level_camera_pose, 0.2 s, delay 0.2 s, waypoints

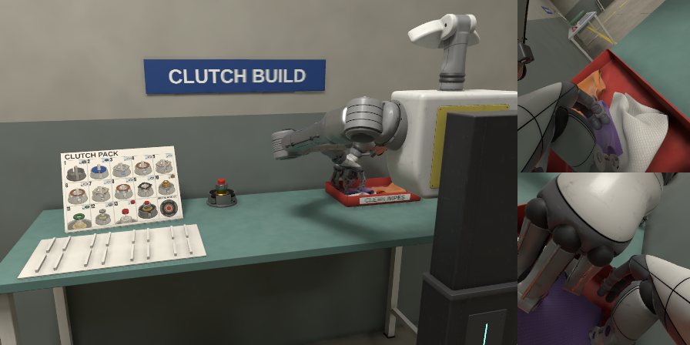R 398 526 1802, 4 100 8, -97 6 -24, 46, tips 14 20 134, 26 82 136, 7 82 135, -11 43 71. L 421 513 1712, 4 100 8, -97 6 -24, 46, tips 13 -19 134, 25 -81 136, 7 -82 135, -11 -43 71. Base. Camera 564, 0 25 97, 100 0 0
R600631700504600508403506476046t500500500i500500500m500500500r500500500 L605628678504600508403506476046t500500500i500500500m500500500r500500500 B500500500

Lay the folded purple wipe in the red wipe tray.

R599630700503600508403505476046m500501500r500501500 L605626678t500499500 B500501500
